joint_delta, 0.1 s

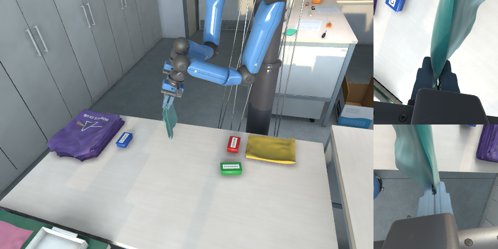R joints -34 8 113 -20 -106 -42, 481 -37 1081, 38 -14 -91, 84 -35 41, 4. L joints -13 8 109 3 -93 -98, 544 93 1058, 38 -14 -91, -84 35 -41, 13. Torso joints 839. Base. Camera 823 1029 1713, -29 -72 -63, -90 43 -8

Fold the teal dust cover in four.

R503488524482526456496 L489484532486524542494 B500500500
